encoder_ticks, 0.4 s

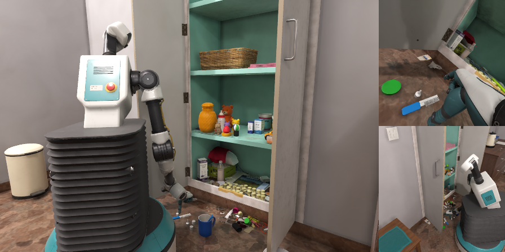R joints 14 10 54 58 15 -26, 351 -348 88, 25 -1 -97, 86 -45 23, 71, tips 15 -12 123, 15 105 124, 6 43 74, -10 40 66, -21 39 59. Torso joints 15. Camera -1030 -253 860, 98 -10 -19, -11 -99 -2
2205,2158,2667,2703,2215,1749,71,15,-12,123,15,105,124,6,43,74,-10,40,66,-21,39,59,15

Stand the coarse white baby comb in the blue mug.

2200,2155,2605,2352,2220,1941,71,15,-12,124,15,106,124,6,43,74,-10,40,65,-21,39,59,15
